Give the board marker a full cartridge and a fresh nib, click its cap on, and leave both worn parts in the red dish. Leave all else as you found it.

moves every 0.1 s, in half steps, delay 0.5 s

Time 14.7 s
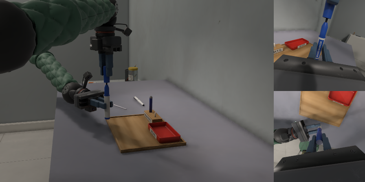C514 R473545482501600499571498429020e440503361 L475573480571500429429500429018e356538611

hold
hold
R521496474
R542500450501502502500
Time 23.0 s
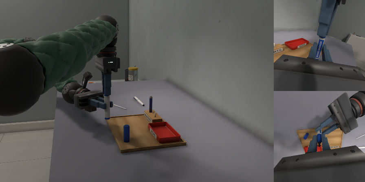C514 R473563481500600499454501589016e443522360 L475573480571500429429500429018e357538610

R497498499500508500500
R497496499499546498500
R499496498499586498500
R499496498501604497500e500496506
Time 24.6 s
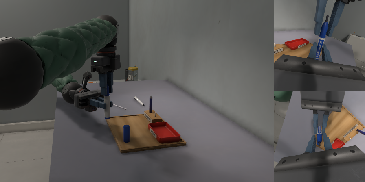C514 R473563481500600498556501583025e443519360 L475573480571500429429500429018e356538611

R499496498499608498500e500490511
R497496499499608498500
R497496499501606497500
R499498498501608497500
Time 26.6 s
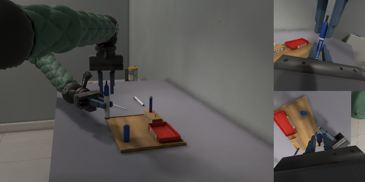C514 R473563481500600498400500493025e440503360 L475573480571500429429500429018e356538611

hold
hold
R499496498500480500500e504504514
R499496498498436501500
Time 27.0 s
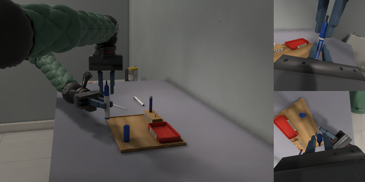C514 R473562481500600499400500495025e440503359 L475573480571500429429500429018e356538611

R499496498499404503500
R499498498501392502500
R498498496501392502500
R497498497501390502500
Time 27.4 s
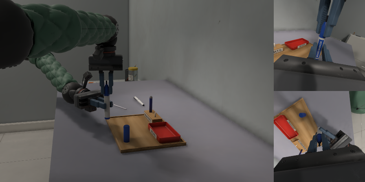C514 R473563481500600499400500493016e440503360 L475573480571500429429500429018e356538611

R497496499499392503500e506522510
R497496499499394503500
R497498499501392502500
R498498496501392502500
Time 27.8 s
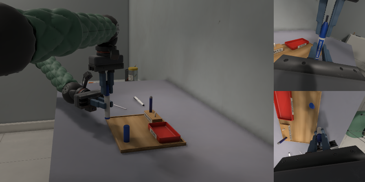C514 R473562481500600499428499431016e440506360 L475573480571500429429500429018e356538611

R498498496499390503500e505518513
R499496498499392503500
R497496499499392503500
R497498497499390503500
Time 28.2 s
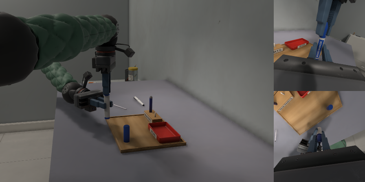C514 R473562481500600498501498400016e441509360 L475573480571500429429499429018e356538611

R498498496499390503500
R499498498499392503500e504516509
R499498498499394503500
R497498497499392503500
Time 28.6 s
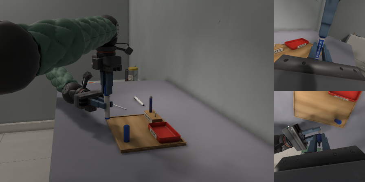C514 R473562481500600498573499432016e442512360 L475573480571500429429499429018e356538611

R497498497501390502500
R499498498501392502500
R499498498499392503500e504512514
R499498498498390501500
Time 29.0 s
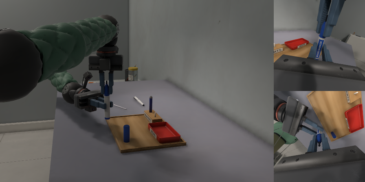C514 R473562481500600498600500507016e442516360 L475573480571500429429500429018e356538610

R497498499498392501500
R498496496499392503500
R498498496499392503500
R498498496499392503500e503514507
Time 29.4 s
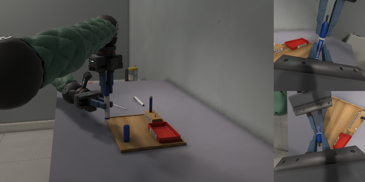C514 R473562481500600498563501578016e443519360 L475573480571500429429500429018e356538611

R497498499499392503500
R497498499498392501500
R497498499498396501510
R499498498499428503509
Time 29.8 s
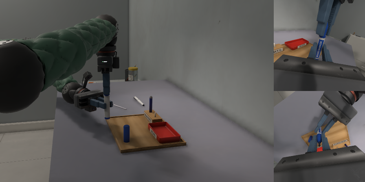C514 R473562481501600498476502597016e443521360 L475573480571500429429500429018e356538610

R499498498500472500500
R498498496500494500500
R498496496500502500500
R497496499500538500500
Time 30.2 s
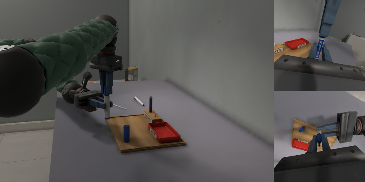C514 R473562481501600498419502558016e443522360 L475573480571500429429500429018e356538611

R497498499499582498500e501496508
R499498498499606498500
R499496498501612497500
R497496499501612497500
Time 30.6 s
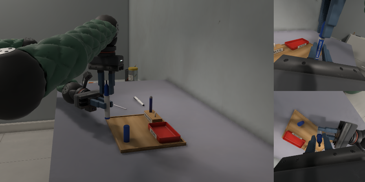C514 R473562481500600499408501539025e443523360 L475573480571500429429500429018e356538611

R497496499501610497500e500492511
R499496498501610497500
R499496498501612497500
R499496498502608499500
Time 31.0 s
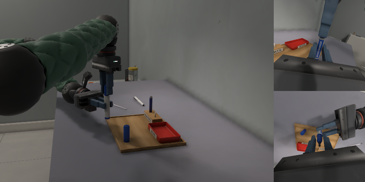C514 R473563481500600498447502585025e443521360 L475573480571500429429500429018e356538611

R497496499502610499500
R498496496499610498500e500494506
R497496499499610498500
R497496499501610497500
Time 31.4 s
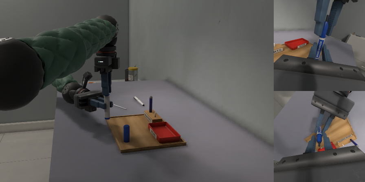C514 R473562481501600498527502596025e443519360 L475573480571500429429500429018e356538611

R497498499501610497500
R499498498501610497500e500496506
R499498498499612498500
R498496496499612498500
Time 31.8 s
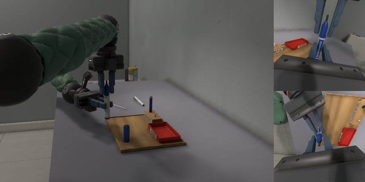C514 R474562481500600498590501544025e443517360 L475573480571500429429500429018e356538611

R497496499501610497500e500490511
R497496499501610497500
R497496499501610497500
R499496498501612497500
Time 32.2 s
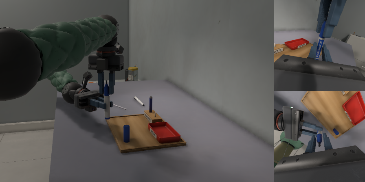C514 R473562481500600498589499454025e442514360 L475573480571500429429500429018e356538611

R499496498501608497500
R499498498500574500500
R498498496500530500500
hold
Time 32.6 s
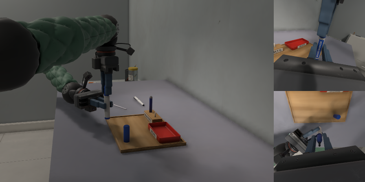C514 R473562481500600498536498407025e442511360 L475573480571500429429500429018e356538611

hold
R497496499500500500475
hold
hold
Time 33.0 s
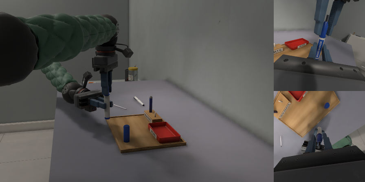C514 R473562481500600498473498404025e441509360 L475573480571500429429500429018e356538611

hold
R499498498500496500500
R499498498500462500500e504510509
R497498499501418502500
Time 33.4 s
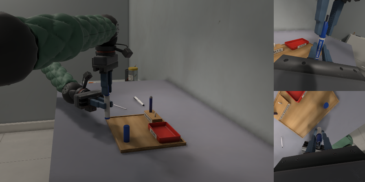C514 R473562481500600498472499404016e441509359 L475573480571500429429500429018e356538611

R497498499501396502500
R499498498501390502500
R499496498499388503500e505518511
R498498496499390503500
R497498497501386502500
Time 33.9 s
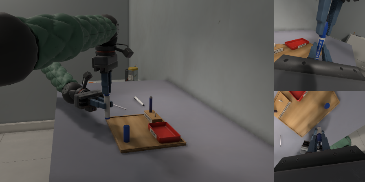C514 R473562481500600498484498401016e441509360 L475573480571500429429500429018e356538611

R497498499501390502500
R499498498499392503500
R499498498499388503500e505516511
R498498496499388503500
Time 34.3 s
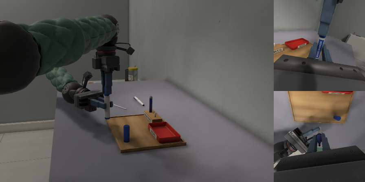C514 R474562481500600498559498419016e442512360 L475573480571500429429500429018e356538611

R497498497499388503500
R497498497499390503500
R499498498499390503500
R499498498499388503500e504512514
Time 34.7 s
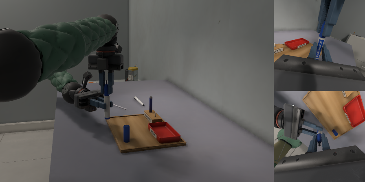C514 R473562481500600498600499490016e442516360 L475573480571500429429500429018e356538611

R499498498499390503500
R497498497499388503500
R498498496499390503500
R499498498499388503500
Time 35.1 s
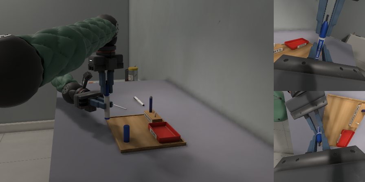C514 R473562481501600498574501567016e443518360 L475573480571500429429500429018e356538611

R499498498498390501500e504510514
R497498499498390501500
R497498497499392503500
R499492498499426503500
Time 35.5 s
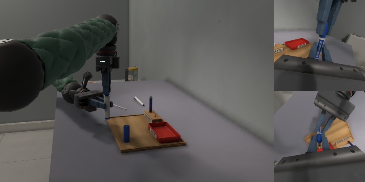C514 R473562481501600499488502599016e443521360 L475573480571500429429499429018e356538611

R499484498500470500500
R497484499
hold
hold
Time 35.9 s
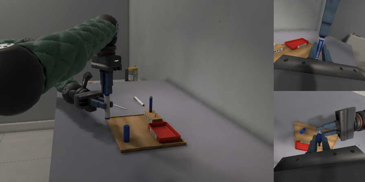C514 R473562481501600498426502567016e443522360 L475573480571500429429499429018e356538611

hold
R499462498
R499430503500506500500
R505420517502544499500
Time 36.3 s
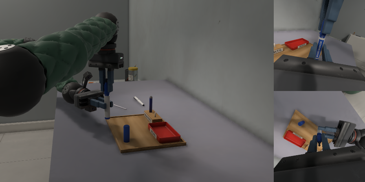C514 R473560481500600498408501539016e443522360 L475573480571500429429500429018e356538611

R514434533499584498500e501464549
R523444549499600498500e501462565
R527454558501604497500e501466575
R529470559501606497500e500478578
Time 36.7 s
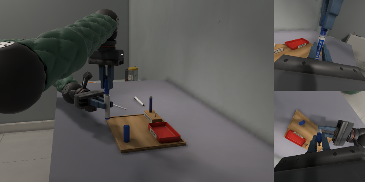C514 R474555481500600498408501540016e443521361 L475573480571500429429500429018e356538611

R530488550501606497500e501492569
R527524528501608497500e503510544
R519558503502604499500e505526513
R515576489502606499500
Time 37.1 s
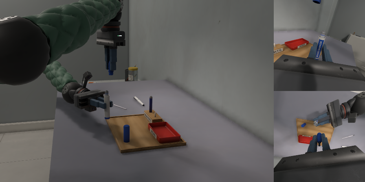C514 R478542490500600498448502585016e443511370 L475573480571500429429500429018e356538611

R512576486501606497500
R510574487501604497500
R511574489500606500500
R511576489500606500500
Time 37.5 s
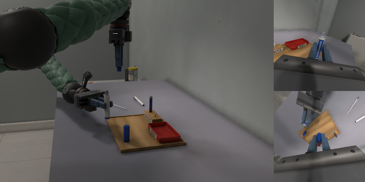C514 R484544499500600498525502597016e443507381 L475573480571500429429500429018e357538610

R512576488500606500500
R512574486500604500500
R510576487499606498500e504536505
R507578491499600498500e504534509
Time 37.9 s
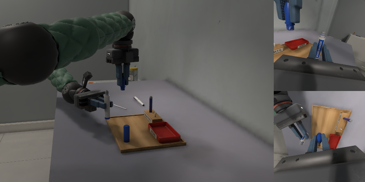C514 R487561497500600499586501550016e444513378 L475573480571500429429500429018e356538611

R504576494500588500500
R501558497500554500500
R499532498
R497512499
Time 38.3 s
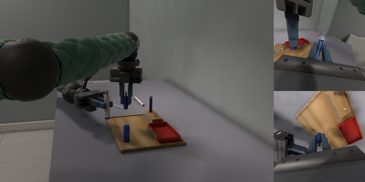C514 R490578495498600499596501474016e445521377 L475573480571500429429500429018e356538611

R497502497502500499500
hold
R499500498
hold
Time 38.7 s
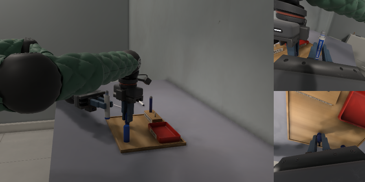C514 R491593494498600499571501429016e445526376 L475573480571500429429500429018e356538611

R499500498500500500500
R499500498500500500520
hold
hold
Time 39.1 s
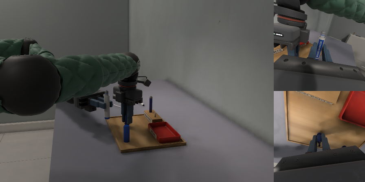C514 R490594494499600500570501429016e446527376 L475572480571500429429500429018e356538611

hold
R497488499
R497458497
R496424495500500500495
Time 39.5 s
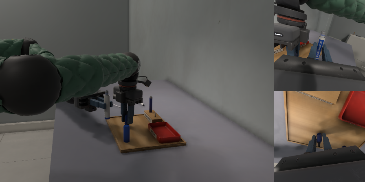C514 R491594494499600500570501429036e446528376 L475573480571500429429500429018e356538611

R486408488
R475412482499500498494
R467418473
R461422469
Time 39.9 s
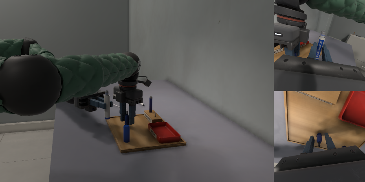C514 R490593494499600500570501429036e446527376 L475573480571500429429500429018e356538611

R457426466498500501500
R455430465
R454456467e494480474
R459484470497500499500
